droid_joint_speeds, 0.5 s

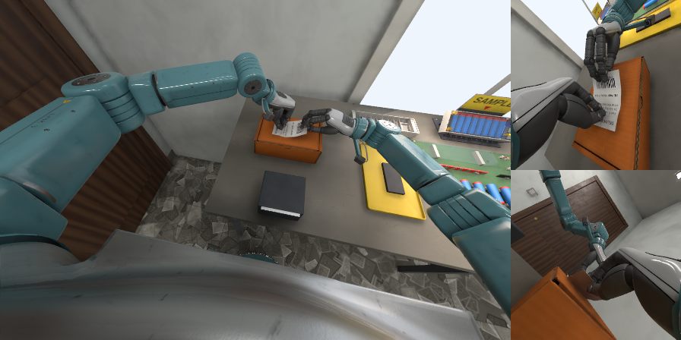R joints 59 26 -57 53 -25 67 68, 572 -62 904, 14 84 -53, -5 54 84, 0, tips 15 41 124, 21 53 125, 4 51 124. L joints 84 24 -83 86 65 -54 20, 575 18 888, 0 0 -100, -70 72 0, 0, tips 13 -45 123, 22 -48 124, 2 -47 123. Torso joints 266. Base. Camera 149 14 1304, 50 10 -86, 20 -98 0

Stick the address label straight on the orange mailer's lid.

[0.00, 0.00, 0.00, 0.01, 0.00, 0.00, 0.00, 1.00, 0.001, -0.015, 0.003, 0.000, 0.009, 0.002, -0.001, 0.009, 0.003, 0.00, 0.00, 0.00, 0.00, 0.00, 0.00, 0.00, 1.00, 0.000, 0.000, 0.000, 0.000, 0.000, 0.000, 0.000, 0.000, 0.000, 0.000, 0.000, 0.000, 0.000]
